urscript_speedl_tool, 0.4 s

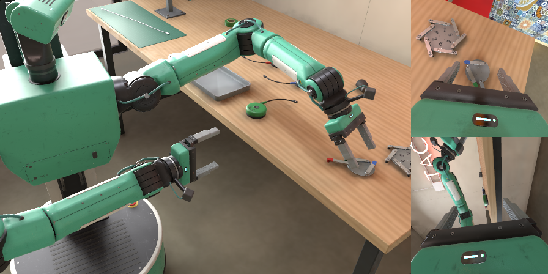R 22 669 816, 81 1 58, 0 100 -1, 109. L 409 655 782, 50 75 -44, -67 1 -74, 92. Camera 703, 0 61 79, 100 0 0

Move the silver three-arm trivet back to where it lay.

speedl(in_tool([0.001, 0.000, -0.001, 0.00, 0.00, 0.01]), a=5) # right
rq_move(0) # right
speedl(in_tool([0.045, -0.001, -0.160, -0.01, 0.00, -0.01]), a=5) # left
rq_move(0) # left
